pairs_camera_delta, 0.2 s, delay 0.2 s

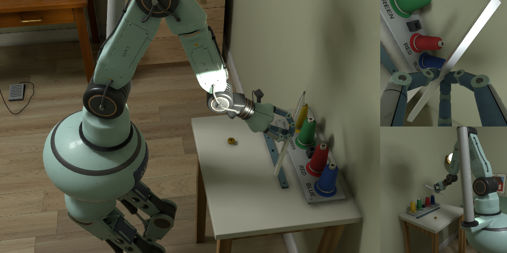R 292 17 1389, 84 41 36, 41 -5 -91, 6, tips 0 -15 145, 5 7 142, -6 7 143. Base. Camera 1198, 0 -71 -71

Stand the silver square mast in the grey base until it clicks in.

position x=+51 y=-26 z=+18 rotation rx=+20.6 ry=+11.8 rz=-5.5 grip=-1 thumb thumb_x=+0 thumb_y=+21 thumb_z=-12 index index_x=-16 index_y=-13 index_z=-14 middle middle_x=+18 middle_y=-14 middle_z=-15
